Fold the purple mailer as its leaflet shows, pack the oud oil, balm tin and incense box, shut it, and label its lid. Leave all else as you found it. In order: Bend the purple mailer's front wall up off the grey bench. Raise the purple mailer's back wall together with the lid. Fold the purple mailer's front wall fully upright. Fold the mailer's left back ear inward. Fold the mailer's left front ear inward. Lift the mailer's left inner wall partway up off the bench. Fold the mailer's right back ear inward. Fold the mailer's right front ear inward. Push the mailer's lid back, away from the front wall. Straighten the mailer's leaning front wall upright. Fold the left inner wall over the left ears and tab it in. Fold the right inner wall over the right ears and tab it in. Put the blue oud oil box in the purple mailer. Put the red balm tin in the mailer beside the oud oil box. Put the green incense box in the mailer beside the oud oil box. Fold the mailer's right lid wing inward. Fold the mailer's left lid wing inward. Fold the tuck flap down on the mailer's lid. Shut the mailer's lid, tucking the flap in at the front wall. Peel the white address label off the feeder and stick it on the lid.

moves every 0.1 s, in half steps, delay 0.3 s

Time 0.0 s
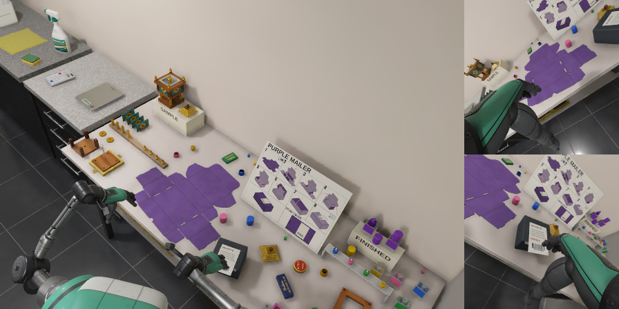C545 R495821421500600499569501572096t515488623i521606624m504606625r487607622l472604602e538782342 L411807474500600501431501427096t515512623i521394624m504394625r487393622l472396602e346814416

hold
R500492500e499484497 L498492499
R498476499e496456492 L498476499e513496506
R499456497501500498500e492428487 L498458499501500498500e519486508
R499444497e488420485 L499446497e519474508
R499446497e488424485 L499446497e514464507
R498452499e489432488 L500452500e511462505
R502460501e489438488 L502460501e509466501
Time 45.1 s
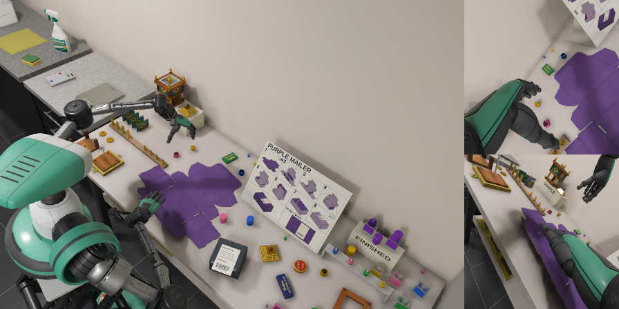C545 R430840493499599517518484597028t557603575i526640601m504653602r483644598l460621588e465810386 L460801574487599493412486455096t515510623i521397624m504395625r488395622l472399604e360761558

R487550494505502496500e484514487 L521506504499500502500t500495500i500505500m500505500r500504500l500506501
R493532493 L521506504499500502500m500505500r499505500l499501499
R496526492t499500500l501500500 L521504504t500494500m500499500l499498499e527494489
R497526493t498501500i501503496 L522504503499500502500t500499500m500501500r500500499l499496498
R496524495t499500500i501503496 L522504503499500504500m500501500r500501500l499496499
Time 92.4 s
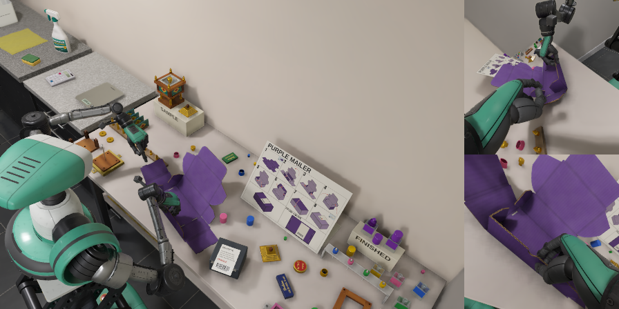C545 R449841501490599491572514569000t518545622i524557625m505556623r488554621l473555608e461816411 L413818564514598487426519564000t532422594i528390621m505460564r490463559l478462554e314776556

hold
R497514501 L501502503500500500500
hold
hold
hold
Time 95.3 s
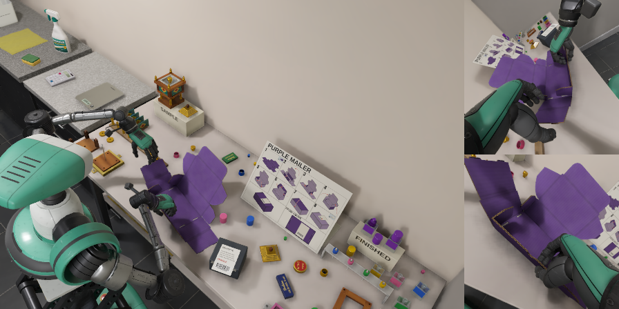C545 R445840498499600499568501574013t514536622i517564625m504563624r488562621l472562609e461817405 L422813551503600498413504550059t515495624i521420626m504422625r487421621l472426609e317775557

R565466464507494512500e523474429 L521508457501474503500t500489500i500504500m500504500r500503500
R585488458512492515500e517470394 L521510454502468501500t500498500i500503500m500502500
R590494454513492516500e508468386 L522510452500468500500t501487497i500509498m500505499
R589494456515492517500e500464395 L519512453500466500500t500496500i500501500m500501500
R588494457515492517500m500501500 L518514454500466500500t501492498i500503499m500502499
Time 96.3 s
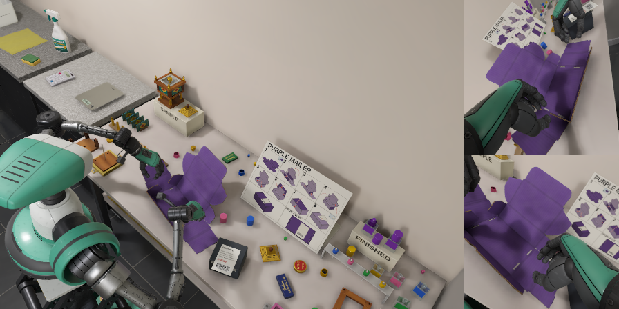C545 R473826482481597513560501580024t515528624i521566625m504566625r488566621l472569609e466803374 L432817531500600500400500508019t516470623i521437625m504435625r487433621l472431609e327777560

L511528450500462500500e560524496
L511528450502462501500e567524494
R500500500 L514528449502462501500
L512522460500470500500
L506510480
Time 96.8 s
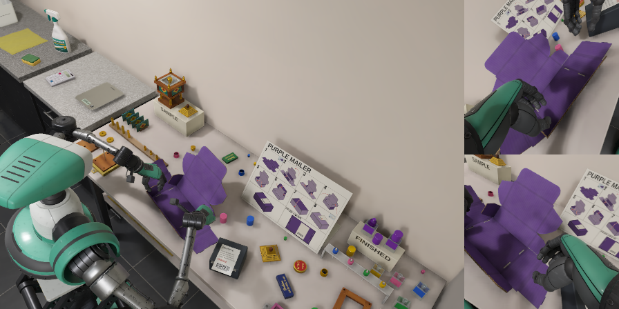C545 R482825478474595517558501581024t515528624i521566625m504567625r488566621l472569609e465799368 L437824517500600500404500473024t515472624i521434626m504433625r487433621l472431609e340783560

hold
L497500501
hold
hold
R501502498
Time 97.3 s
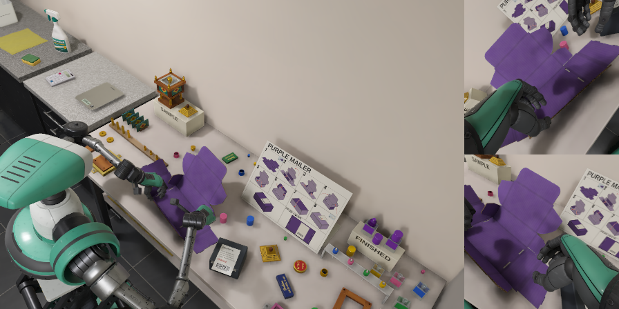C545 R482825477474595517558501581024t515528624i521566625m504567625r488566621l472569609e465799368 L439827511500600500410500457024t515472624i521434626m504433625r487433621l472431609e352788557

L498498499
R498502499
hold
hold
hold
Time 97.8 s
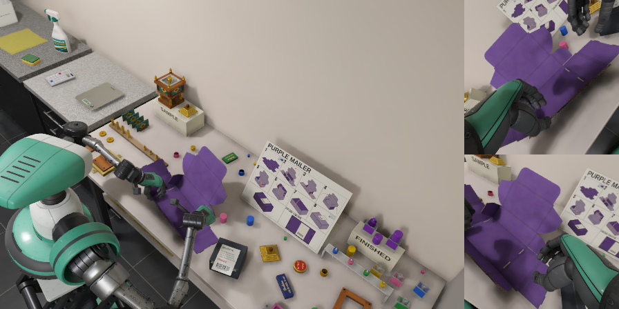C545 R482825477474595517558501581024t515528624i521566625m504567625r488566621l472569609e465799368 L438827511500600500410500457024t515472624i521434626m504433625r487433621l472431609e351788557

Rt505501501i501504501
Rt528514498i502523501m500513504r500506502l500501500
Rt547533485i503550492m500540503r499518503l497509500
Rt545550469i504561480m500568489r497548497l491529495
Rt519557458i504547476m500563479r496561484l490541486
Rt494545464m501543476r496553475l492537481
Rt487526480i501509492r498529480l496523484
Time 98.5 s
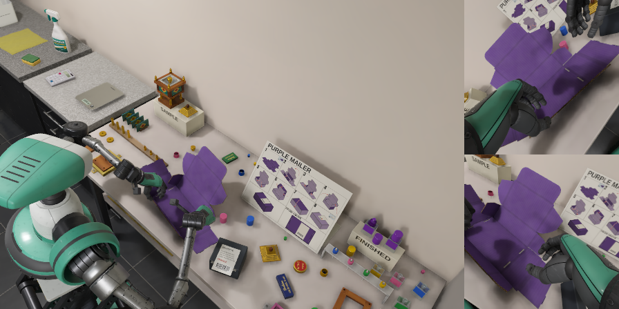C545 R482826477474595517558501581032t544540622i523592626m504584630r487574623l472571609e464799368 L438827511500600500410500457024t515472624i521434626m504433625r487433621l472431609e351788557

Rt492508495i500502499m500505495l499510491
Rt497497505i501493507m500475516r501493506l500501498
Rt493489513i502487511m500420516r503445521l503477513
Rt485483515i503482513m501395476r506403496l511434508
Rt477482513i502480512m501424441r506412453l516423476
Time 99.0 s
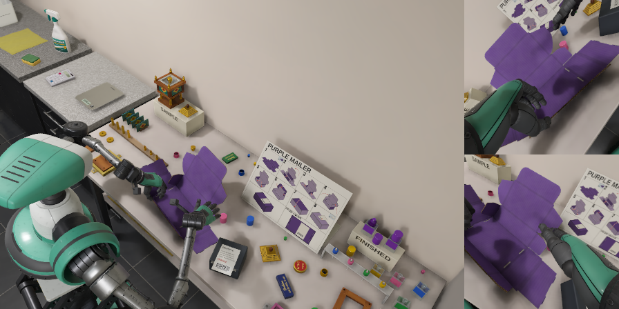C545 R482826477474595517558501581029t560601576i527640601m505651605r482642601l461619590e464799368 L438827511500600500410500457024t515472624i521434626m504433625r487433621l472431609e351788557

Rt483488506r500454442l511447453
Rt490494502i499490505r501492463l507485462
Rt497498499m500500494r502500490l503500483
Rt499498500r501501495l501501495
Rt500498500i500499500l501500497 L492510494
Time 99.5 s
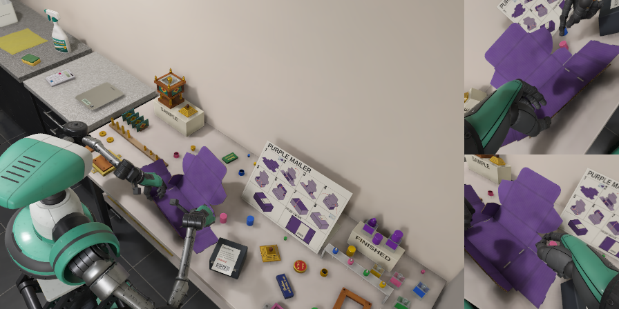C545 R482826477474595517558501581000t536581595i529615619m505540570r489537572l476537572e464799368 L438827511500600500410500457024t515472624i521434626m504433625r487433621l472431609e351788557

Rm500500499 L478530486
L477548487t500496500i500505500m500504500r500505500l500505500
L492556497
L505546503t500496500i500506499m500504500r500505500l500506500
L507526504t500497500i500506499m500504500r500505500l500506500
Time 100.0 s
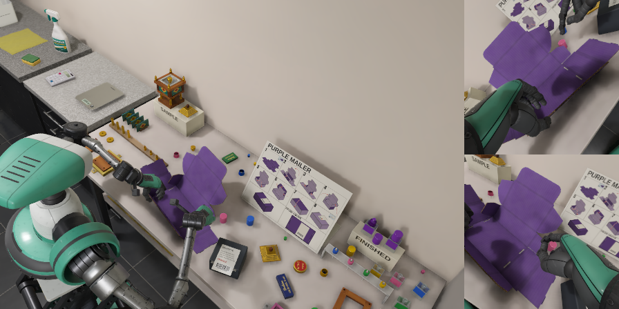C545 R482826477474595517558501581000t533578594i528610621m505540564r490538559l478537555e464799368 L437830510500600500410500457024t515472624i521434626m504433625r487433621l472431609e350789557

L503510502t499497500i500505500m500504500r500505500l501506500
L502506501502498501500t499497500m500504500r500505500l501506500
L502506501t500496500i500498500m500505500r500505500l500506500
L502504501500500500500t500496500m500505500r500505500
L504504505496500507500t500501500m500505500r500505500
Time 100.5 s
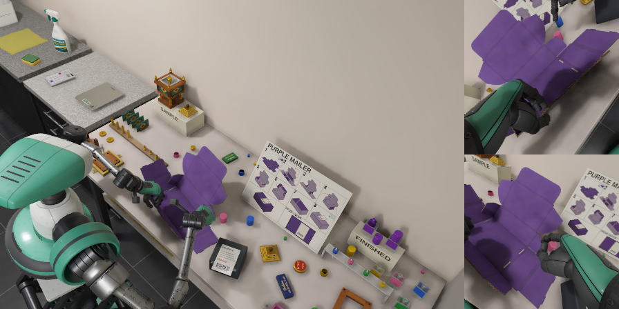C545 R482826477474595517558501581000t533578594i529610621m505540564r490538559l478537555e465799368 L436839510500600500410500457011t515467624i521443625m504440625r487441622l472441610e349793556

L507502507490502519500m500505500e521486502
L510498507486502529500t501486496i500506499m500503499r500501500l500499500
L510496507484502532500t503471489i499513496m501505497
L508498506484502532500t505461481i499517492m501508494r500499500
L507500504484502532500t504465483i499517492m501511494
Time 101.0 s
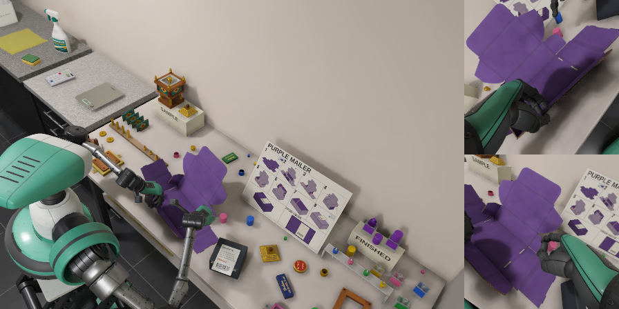C545 R482826477474595517558501581000t533578594i529610621m505540564r490538559l478537555e464799368 L437840510497600498410496456008t515467625i521441625m504445625r487448622l472447610e351792556

L503504502485502526500t503471486i500518492m501512494l501501500
Lt503473486i500518492
L498504499497500505500r500501500
hold
hold
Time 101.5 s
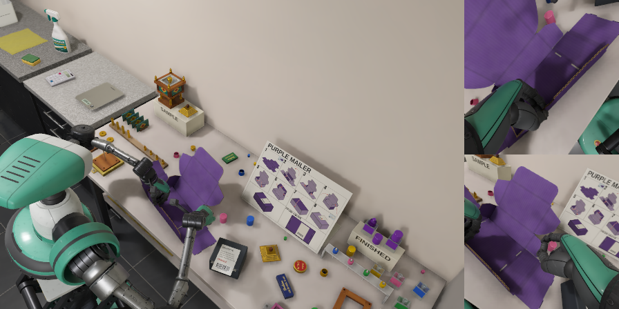C545 R482826477474595517558501581000t533578594i529610621m505540564r490538559l478537555e465799368 L438839511470594485414467461000t516458622i520444624m504445625r487448622l472446610e359790555

R488500521500496500500 L500500500502494501500
R476500544500494500500 L497498505502488501500
R470500557500494500500 L481498526
R470498557500494500500 L461500548
R467498557500494500500 L450500561t502473486
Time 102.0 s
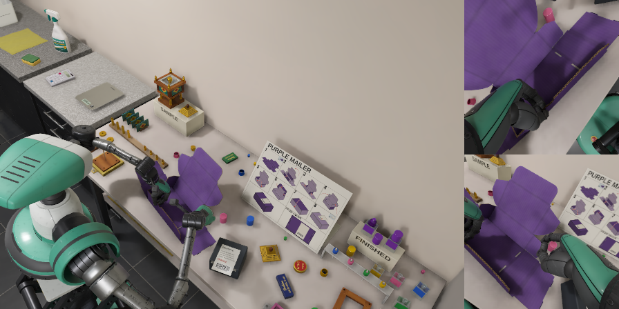C545 R481826478474595517558501582000t533578594i529610621m505540564r490538559l478537555e465800369 L438839511467593483416463460000t517458623i519444624m505446625r487449622l473447610e360790555

R467498557501494498500 L448500561
R470498557501494498500 L449502562r501504498
R473498552 L453502557499498502500e434476509
R481500533500498500500 L470500538499496502500
L488500514499492502500
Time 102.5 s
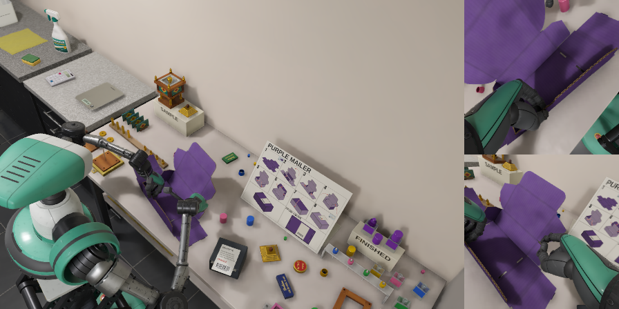C545 R473826493473595515553501585000t533578594i529610621m505540564r490538559l478537555e467807384 L430838523468593482417464457000t516459623i519445624m505446625r487448622l473447610e347788558

L500504500
L501508498
hold
hold
hold
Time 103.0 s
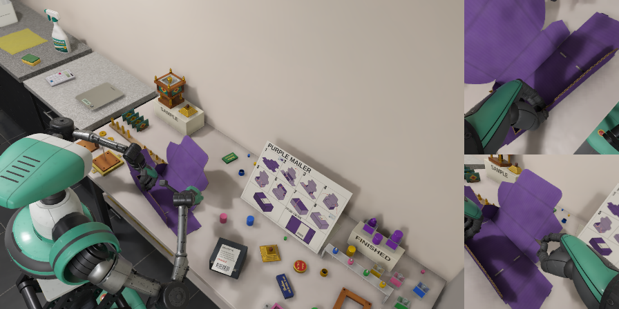C545 R469826500473595515551501586000t533578594i529610621m505540564r490538559l478537555e467809392 L423838531469593481419463454000t516459623i519445624m505446625r488450621l473447610e338785559

hold
L497506501
L497508501t501472486
L496510499
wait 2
R537532503506496513500 L496510499
R572564504512492525500 L496512499
R590582502516492530500 L497514498
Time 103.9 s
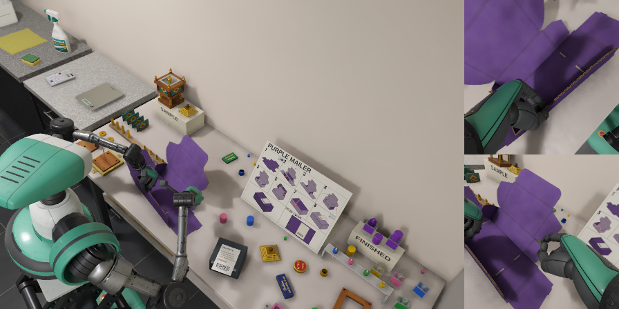C545 R469826500473595515551501586000t533578594i529610621m505540564r490538559l478537555e467809392 L423839530469593481419464454000t516459623i519446623m505447624r488451621l473447610e338785559

R584580503516494527500
R550572511507502514500 Lt501471485m500508496
R511560519501508503500
R485544516500502500500
R477530509505492503500
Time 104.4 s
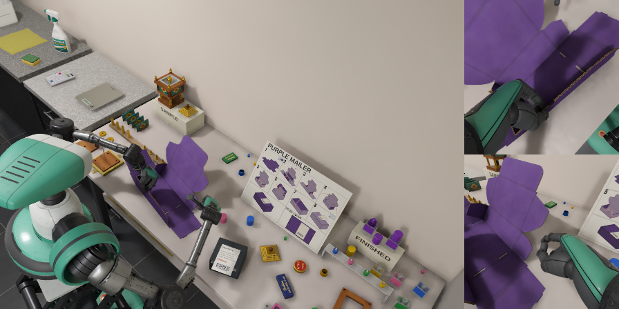C545 R485842501454586522546502589000t533578594i529610621m505540564r490538559l478537555e465812391 L423839530469593481419464454000t516460623i519447623m505447624r488451620l473447610e338785559

R473524504506486506500
R472520503506488506500
R468504494504492505500
R465486484502498504500
R455476478501506503500 Lm500507497
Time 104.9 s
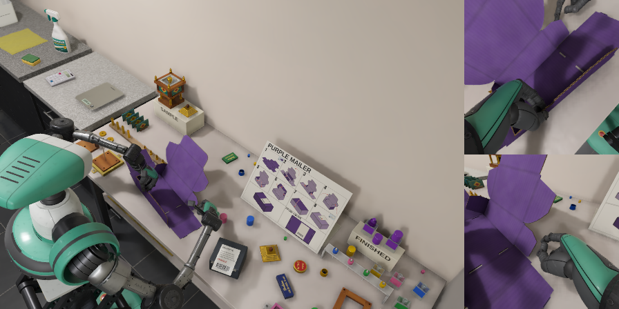C545 R481851504450584522542501591000t533578594i529610621m505540564r490538559l478537555e462816394 L423839530469593481419464454000t515460623i519447623m504447624r488451620l473447610e338785559

R447472479502514501500
R437476487502518501500
R433480499500520500500
R434486516497520498500
R437492530496518495500i502499500
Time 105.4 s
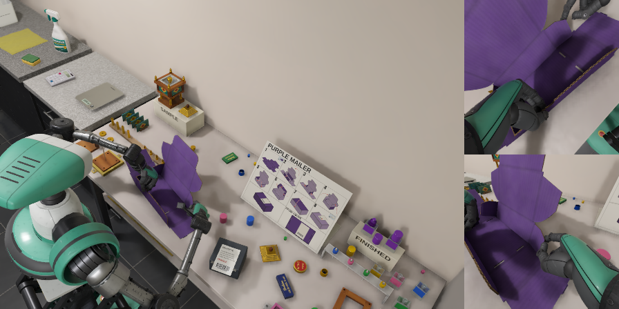C545 R470847499450582527547500589000t533578594i528610621m505540564r490538559l478537555e459817386 L423839530469593481419464454000t515460623i519447623m504447624r488451620l473447610e338785559

R448498542493514493500
R461502548491510489500
R479508551490506486500i502499501
R489516550488502485500
R500524548488500485500
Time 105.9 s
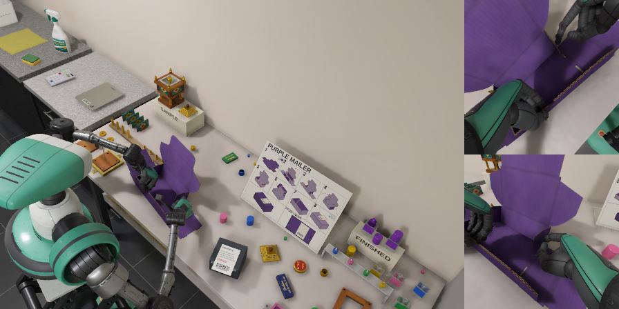C545 R455844505458585531560501580000t533578594i528610621m505540564r490538559l478537555e455821386 L423839530469593481419464454000t515460623i519447623m504447624r488451620l473447610e338785559

R507528543488498485500
R508522527i500501500 Lm501506498
R503508509i499502499
R495488485504504505500i499502499
R491472466508508513500i499502499
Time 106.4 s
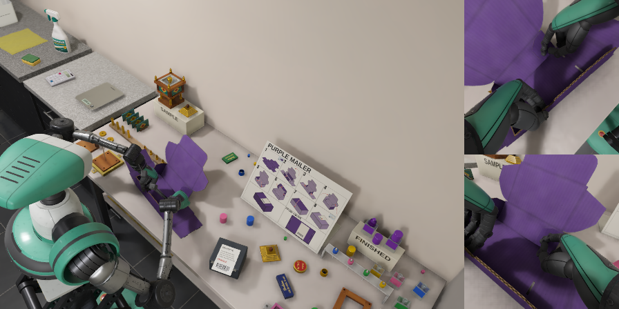C545 R454849516470592523561500579000t533578594i530608622m505540564r490538559l478537555e454824401 L423839530469593481419464454000t515459623i519446623m504447624r488451620l473447610e338785559

R500470450514514519500e496498433
R515478445517516521500i499501500
R535490444515512517500i499500500
R544500445511504512500i500499500
R522508431506502506500 L494514498
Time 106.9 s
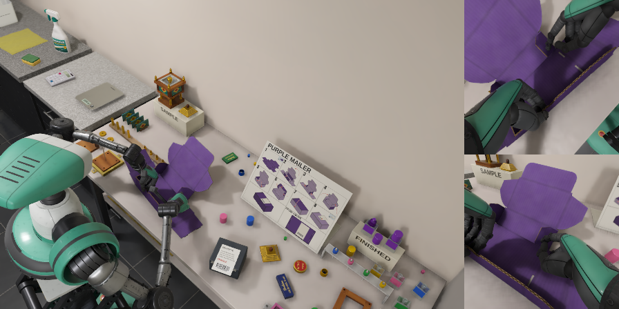C545 R453845509464587532567500575000t533578594i529611621m505540564r490538559l478537555e453824395 L423839530469593481419464454000t515460623i519447623m504447624r488451620l473447610e338785559

R491514412502504504500
R471518399
R467516404500504500500
R477510440
hold
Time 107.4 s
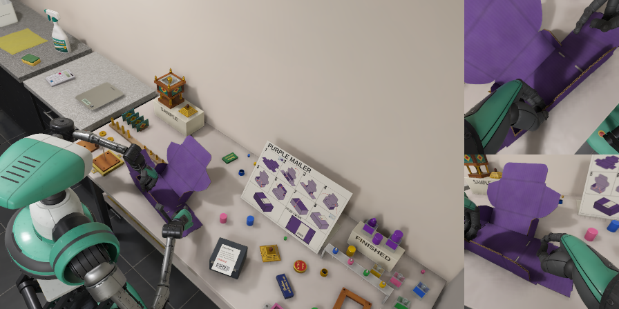C545 R457846491459582541571500571000t533578594i529610621m505540564r490538559l478537555e451819373 L423839530469593481419464454000t515460623i519447623m504447624r488451620l473447610e337785559

R500502500
hold
hold
R481502485498494499500
R452506461497486501500
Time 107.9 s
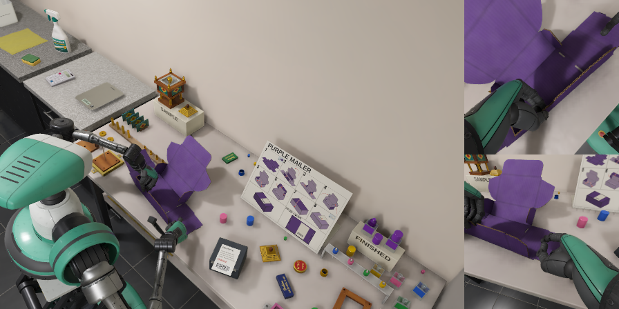C545 R453847480460582541572500570000t533578594i529610621m505540564r490538559l478537555e447811358 L423839530469593481419464454000t515460623i519447623m504447624r488451620l473447610e337785559

R433508470499484502500
R435508505500488500500
R462506532500492500500
R499504538500494500500
R528506533499490502500
